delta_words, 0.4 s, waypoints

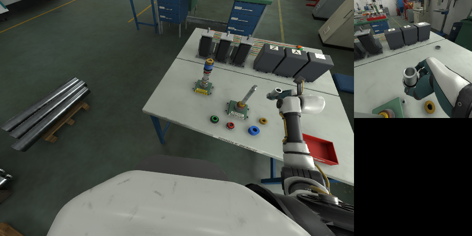R 558 527 457, -30 77 57, 89 0 46, 28, tips 17 17 124, 16 75 125, 6 45 63, -10 43 56, -22 42 51. Base. Camera 698, 0 86 51, 100 0 0

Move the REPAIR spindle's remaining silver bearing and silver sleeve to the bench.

R right 36 down 91 near 3 cw 8 close 15t504542485i504459484m500500500r500500500l500500500 B500500500
